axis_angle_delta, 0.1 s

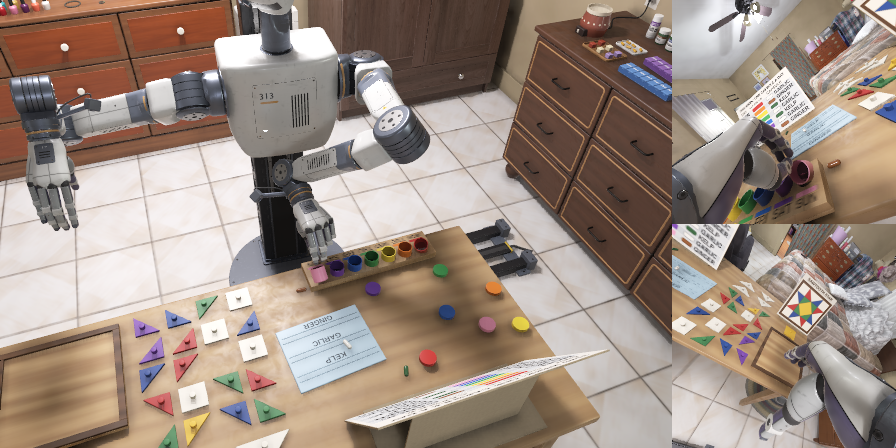R 354 -494 278, 0 0 -100, 100 0 0, 96, tips 15 -12 123, 21 106 124, 4 106 125, -13 107 122, -28 104 102. L 453 -4 75, 55 9 -83, -82 -13 -56, 0, tips 16 -44 121, 23 -57 124, 6 -57 123, -10 -40 64, -21 -39 58. Base. Camera 1266 -197 1025, -68 20 -71, 27 96 1

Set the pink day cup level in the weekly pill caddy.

right position: 0.0 0.0 0.0
left position: -0.2 -0.1 -0.2; rotation: 0.14 -0.98 0.12 5.6; gripper: 1.5; thumb: -0.1 1.2 0.4; index: 0.1 -0.6 0.2; middle: 0.0 -0.5 0.2; ring: 0.0 0.0 0.1; little: 0.0 0.0 0.2
base: 0.0 0.0 0.0
